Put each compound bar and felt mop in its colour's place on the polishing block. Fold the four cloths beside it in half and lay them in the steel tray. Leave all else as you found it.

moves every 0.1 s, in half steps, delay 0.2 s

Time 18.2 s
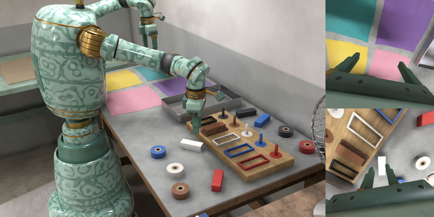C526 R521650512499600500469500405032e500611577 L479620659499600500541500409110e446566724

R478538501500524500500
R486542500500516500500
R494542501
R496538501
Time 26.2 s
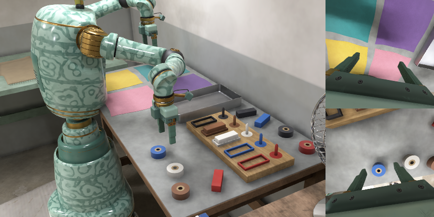C526 R489653505500600500540500409077e501606574 L479620659499600500541500409110e446566724

R492552497
R498546498
R498536500
R498524500
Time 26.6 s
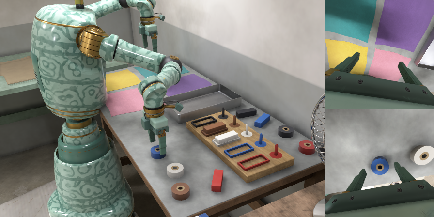C526 R486663505500600500540500409080e498615574 L479620659499600500541500409110e446566724

hold
hold
hold
R498500498500500500493
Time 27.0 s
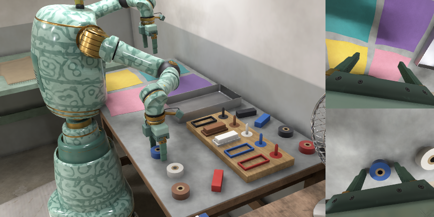C526 R486666505500600500540500409080e497617574 L479620659499600500541500409110e446566724

hold
R498500498500500500493
hold
R498500500500500500493
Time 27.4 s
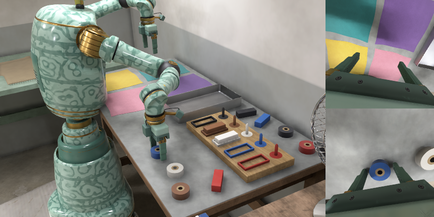C526 R486666505500600500541500409066e497617574 L479620659499600500541500409110e446566724

hold
R498500500500500500493
R496500499
R496500499500500500493
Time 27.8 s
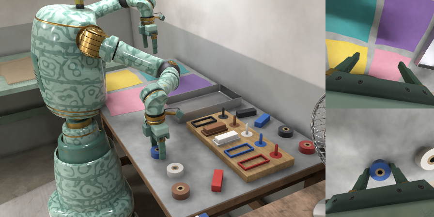C526 R486666505500600500541500409053e497617574 L479620659499600500541500409110e446566724

hold
hold
R498502500500500500493
hold
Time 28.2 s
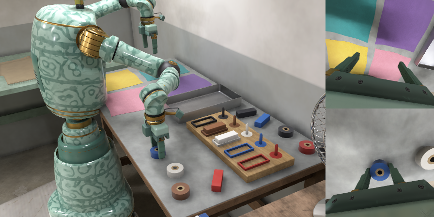C526 R486666505500600500540500409049e497617574 L479620659499600500541500409110e446566724

hold
hold
R498500498500500500493
R498500498500500500504
R500492500
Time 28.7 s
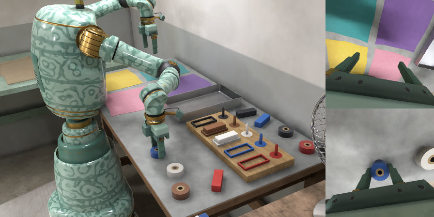C526 R486666505500600500540500409046e497617574 L479620659499600500541500409110e446566724

R500480500500500500504
R500462500
R500446502
R503436504
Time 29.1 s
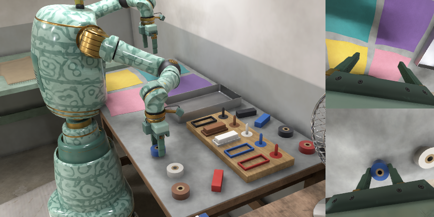C526 R487660505500600500540500409046e498614574 L479620659499600500541500409110e446566724

R507432505
R522434513
R538442523
R560462536
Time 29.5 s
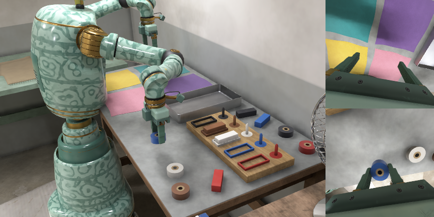C526 R490646507500600499540500409046e502603575 L479620659499600500541500409110e446566724

R577482544
R588494548
R588500548
R588500548
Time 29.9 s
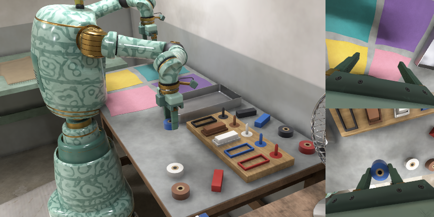C526 R504642515499600499541500409046e503600585 L479620659499600500541500409110e446566724

R588500550
R588500550
R586500550
R586500548
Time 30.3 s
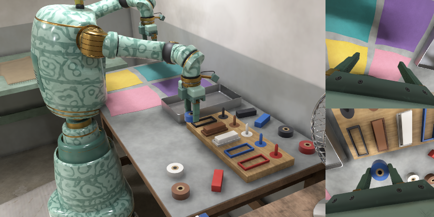C526 R525642527499600499540500409046e502603592 L479620659500600500541500409110e446566724

R586498548
R583498547
R577500544
R557500532
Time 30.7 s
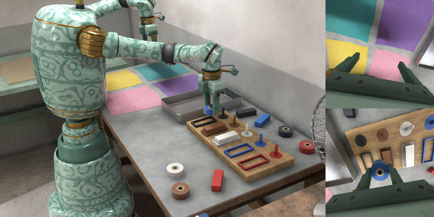C526 R543642537499600500540500409046e501604593 L479620659500600500541500409110e446566724

R535500519
R515498508
hold
hold
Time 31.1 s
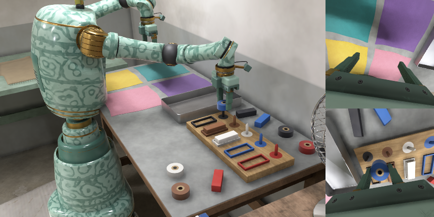C526 R550642541499600500540500409046e501604591 L479620659500600500541500409110e446566724

hold
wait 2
B500494500
B500484500
R497502496 B500472500
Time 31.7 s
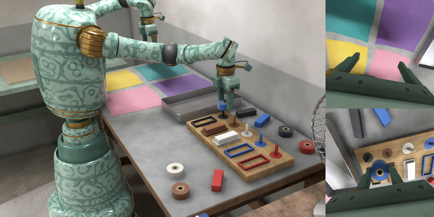C526 R551641540500600500540500409046e502604591 L480620658500600500541500409110e446566724

B500462500
B500453500
B500448500
B500446499
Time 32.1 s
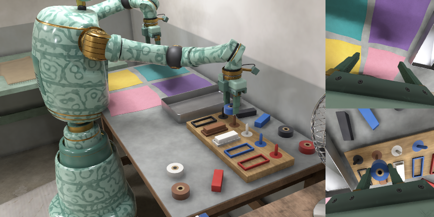C526 R558642524499600500540500409046e507604577 L487620643500600500541500409110e452566710

B500447499
B500450500
B500456500
B500465500
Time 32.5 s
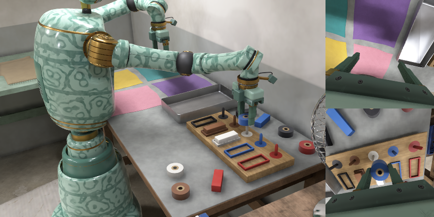C526 R565642506499600500540500409046e516604557 L495620625499600500541500409110e461566690

B500476500
B500488500
hold
hold
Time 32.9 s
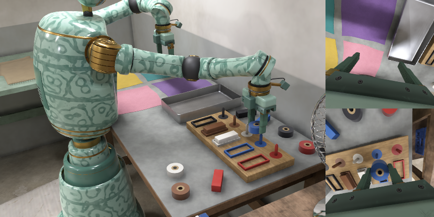C526 R568641495500600500540500408046e521604546 L497619613500600501541501409110e466566680

hold
hold
hold
hold
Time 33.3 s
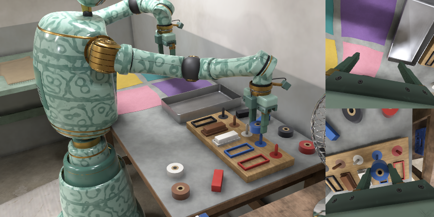C526 R569642497500600500540500409046e521605546 L499620615499600500541500409110e466566680

R505500503
R507502507
R516508512
R522512515
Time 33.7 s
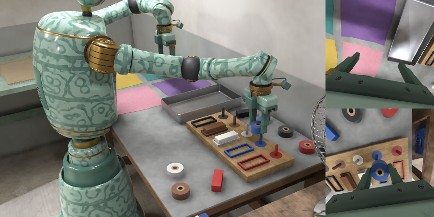C526 R570642497499600500540500409046e521605546 L499620615499600500541500409110e466566680

R518518514500500498500
R511522508
R505524503
R500524500
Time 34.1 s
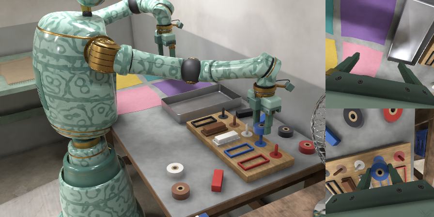C526 R574647500500600500540500409046e520607545 L499620615500600500541500409110e466566680

R500524500
R500526498
R499530496
R499524496
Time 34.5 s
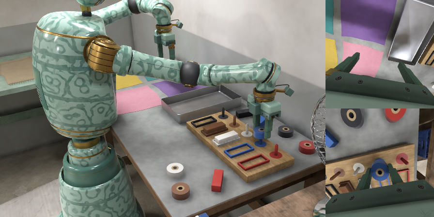C526 R574652500500600500540500409045e519611544 L499620615500600500541500409110e466566680

R500524498
R502522498
R502516498
R499510496
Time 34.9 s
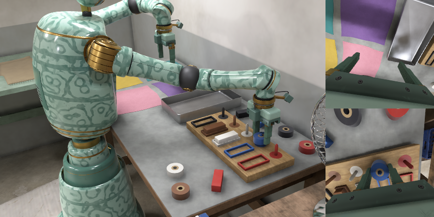C526 R574657500500600500540500408045e518613544 L499620615500600500541500409110e466566680

hold
hold
hold
R502498498500500500519
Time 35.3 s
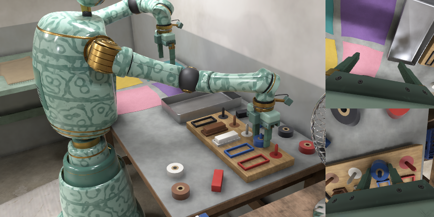C526 R574658500500600500540500408045e518614543 L499620615500600500541500409110e466566680

hold
hold
hold
R498494500
R498490500
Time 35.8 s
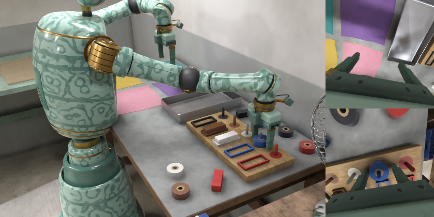C526 R574658500500600500540501408064e518614543 L499620615499600500541500409110e466566680

R498478500
R500466500
R500456500
R498452500
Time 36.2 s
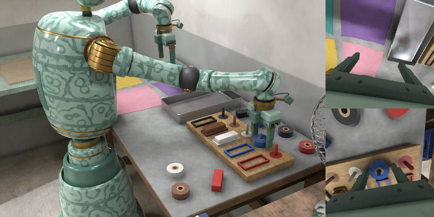C526 R574655500500600500540500408064e519612544 L499620615499600500541500409110e466566680

R498462500
R498480500
hold
hold
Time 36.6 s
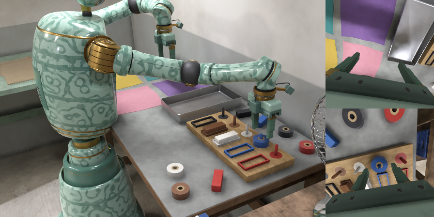C526 R574647500500600500540500408064e520608545 L499620615500600500541500409110e466566680

hold
hold
R487494496500500500503
R470490490500500500506
R445488484
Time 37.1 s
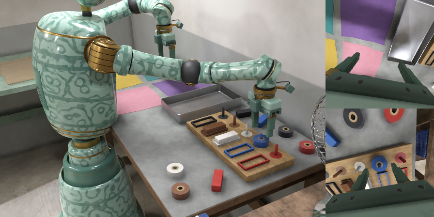C526 R573646500500600500540500408067e520608545 L499620615499600500541500409110e466566680

R422492479
R405498473
R399504470498500502503
R398508468
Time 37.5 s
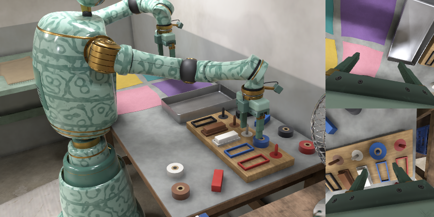C526 R559645496501600500540500408070e519608552 L499620615499600500541500409110e466566680

R398508468500500502500
R398508468
R398508468
R398508468
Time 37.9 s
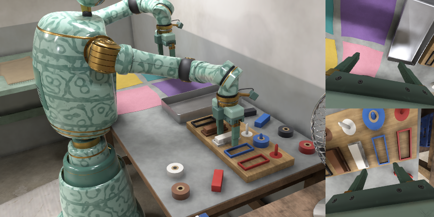C526 R536647488501600500540500408073e518609556 L499620615499600500541500409110e466566680

R398508468500500502504
R399508470
R399510470
R405516469
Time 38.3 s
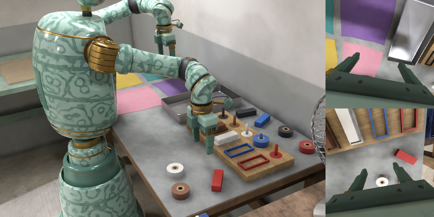C526 R516649482501600500540500408073e519608553 L499620615499600500541500409110e466566680

R415524472
R441538480
R468550490
R487556496
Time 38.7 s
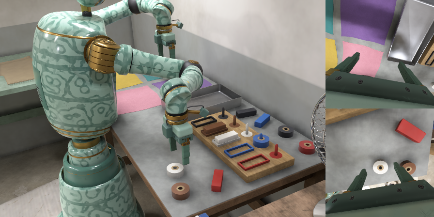C526 R501654478500600500540500409077e519611546 L499620615500600500541500409110e466566680

R496552499
R500536500
R500522500
R500510500
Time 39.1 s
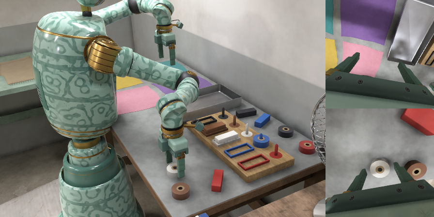C526 R500665477500600500540500408077e515620546 L499620615500600500541500409110e466566680

hold
hold
R500498500500500500494
hold
hold
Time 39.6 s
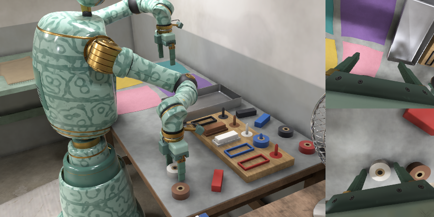C526 R500666477500600500540500408077e514622547 L499620615500600500541500409110e466566680

R498500500500500500494
hold
R498500500500500500494
hold
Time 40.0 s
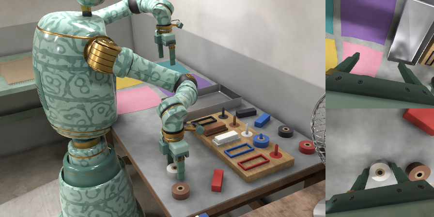C526 R500666477500600500540500408065e514622547 L499620615500600500541500409110e466566680

R500498500500500500494
hold
R500498500500500498494
hold
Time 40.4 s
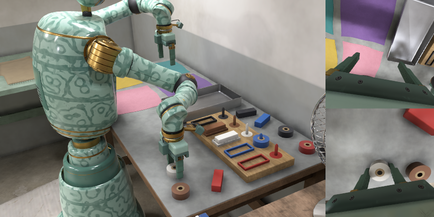C526 R500666477500600500540500408054e514621547 L499620615500600500541500409110e466566680

R498500498500500500500
R498500498500500500494
hold
hold
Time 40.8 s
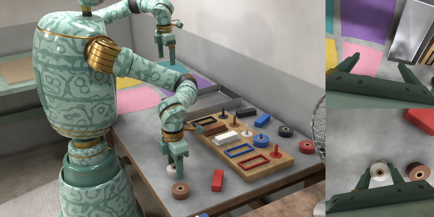C526 R500666477500600500540500408049e514622547 L499620615500600500541500409110e466566680

hold
R500498500500500500494
hold
R500490502
R500480502500500500504
R502460502
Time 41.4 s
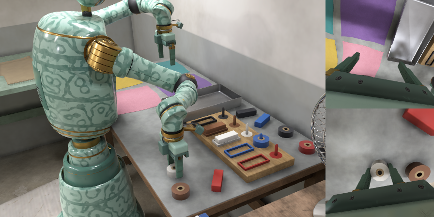C526 R500665477500600500540500408047e514621547 L499620615499600500541500409110e466566680

R502444502
R505434503
R509432507
R522434515
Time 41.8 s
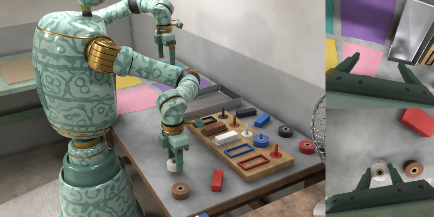C526 R501657478500600500540500408046e518612546 L499620615499600500541500409110e466566680

R540440525
R560460538
R578480547
R584494552
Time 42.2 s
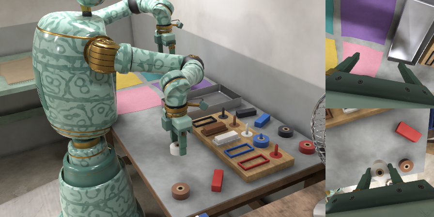C526 R507644481500600500540500408046e520602552 L499620615499600500541500409110e466566680

R586498552
R586500552
R589498554
R589498554
